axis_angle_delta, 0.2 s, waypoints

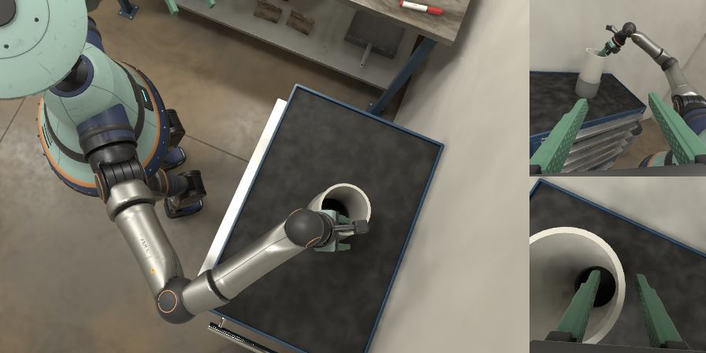R 472 -516 1171, 45 -18 -87, -40 -92 -2, 46. L 332 53 1307, 8 -98 -16, -89 -14 43, 80. Camera 281 -492 2145, 7 17 -98, 93 -36 1

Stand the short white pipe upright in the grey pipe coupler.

right position: -2.5 1.0 4.7; rotation: 0.91 -0.41 0.03 0.6
left position: 0.0 0.0 0.0
